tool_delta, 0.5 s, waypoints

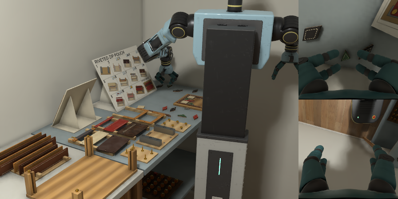R 695 544 1754, 0 100 0, -96 0 27, 112, tips 19 -66 131, 19 66 131, -19 66 131, -19 -66 131. L 109 710 2161, 7 98 21, -96 0 30, 34, tips 19 25 109, 19 -26 110, -19 -25 109, -19 25 109. Base. Camera 739, 0 35 94, 100 0 0

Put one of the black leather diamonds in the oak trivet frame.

R500500500t500500500i500500500m500500500r500500500 L462543510499496500501t500500500i500500500m500500500r500499500 B500500500
